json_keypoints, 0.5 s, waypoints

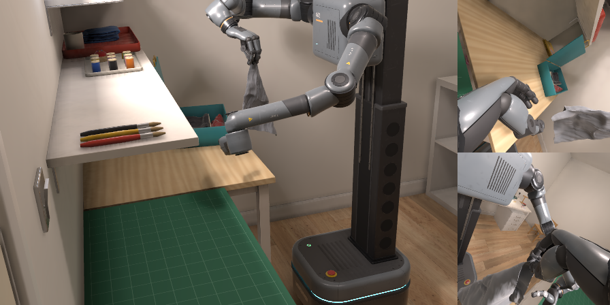R 426 25 1183, -14 16 -98, -54 82 21, 0, tips 15 44 121, 24 54 124, 6 55 124, -13 50 121. L 530 150 952, -68 -73 -9, -67 56 50, 35, tips 17 -21 123, 26 -73 125, 6 -73 125, -15 -74 121. Base. Camera 979 1785 1581, -22 -90 -38, -96 27 -6
{"right": {"points": [442.2, 6.1, 1299.9, 431.2, 16.9, 1180.4, 420.4, 33.2, 1184.6], "thumb": [14.7, 44.4, 120.6], "index": [24.1, 54.1, 124.1], "middle": [5.6, 55.2, 123.8], "ring": [-12.9, 50.4, 120.9]}, "left": {"points": [611.2, 238.3, 962.3, 511.8, 165.8, 965.7, 548.7, 135.0, 938.1], "thumb": [17.1, -20.9, 123.3], "index": [25.9, -72.7, 124.6], "middle": [5.6, -72.9, 124.7], "ring": [-15.0, -73.9, 121.3]}, "base": [0.0, 0.0, 0.000]}

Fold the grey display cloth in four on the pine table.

{"right": {"points": [442.3, 6.0, 1299.9, 431.2, 16.7, 1180.5, 420.4, 33.0, 1184.6], "thumb": [19.8, 61.1, 112.9], "index": [23.3, 41.7, 118.2], "middle": [5.6, 49.0, 120.8], "ring": [-13.0, 50.3, 120.9]}, "left": {"points": [589.9, 222.3, 936.5, 498.9, 144.9, 966.2, 530.8, 114.3, 932.5], "thumb": [16.1, -21.2, 123.4], "index": [25.8, -73.4, 124.6], "middle": [5.6, -73.1, 124.7], "ring": [-15.1, -73.7, 121.3]}}
